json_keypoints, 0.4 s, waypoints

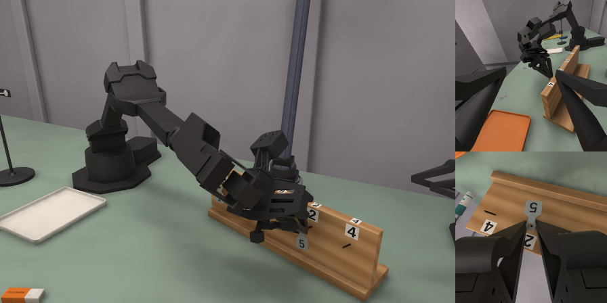R 281 93 99, -54 53 -66, -38 -85 -37, 12. L 290 264 212, 24 -97 -9, -94 -21 -29, 66. Camera 810 168 438, -87 -34 -36, -36 93 0
{"right": {"points": [345.8, 29.9, 177.7, 287.3, 106.9, 105.0, 275.3, 80.0, 93.1]}, "left": {"points": [260.9, 379.8, 222.3, 250.0, 254.9, 199.3, 330.4, 272.9, 223.8]}}

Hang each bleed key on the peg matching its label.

{"right": {"points": [352.9, 25.9, 179.5, 292.7, 98.9, 104.9, 284.4, 80.5, 96.7]}, "left": {"points": [260.7, 379.9, 222.2, 249.8, 255.0, 199.3, 330.2, 273.0, 223.8]}}
